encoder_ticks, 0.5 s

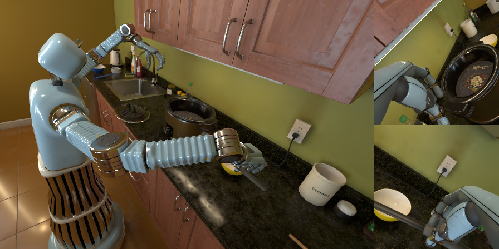R joints 33 102 -19 51 123 -61 -30, 498 -656 228, 4 8 -100, 99 -9 4, 16, tips 16 72 128, 25 105 127, 7 105 127, -11 106 122, -28 103 106. L joints 100 69 -44 86 103 -80 4, 555 114 384, 0 0 -100, -71 71 0, 46, tips 16 -58 127, 25 -120 127, 6 -121 127, -11 -121 123, -27 -124 106. Torso joints 372. Camera 25 -849 652, 58 63 -52, 78 -61 13
2422,3208,1833,2625,3453,1351,1703,16,16,72,128,25,105,127,7,105,127,-11,106,122,-28,103,106,3185,2829,1552,3028,3225,1136,2089,46,16,-58,127,25,-120,127,6,-121,127,-11,-121,123,-27,-124,106,372

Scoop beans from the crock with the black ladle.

2689,3181,1793,2779,3147,1277,1937,2,17,87,123,24,95,125,6,100,126,-11,104,122,-28,103,106,3185,2829,1552,3028,3225,1136,2089,46,16,-58,127,25,-120,127,6,-121,127,-11,-121,123,-27,-124,106,372
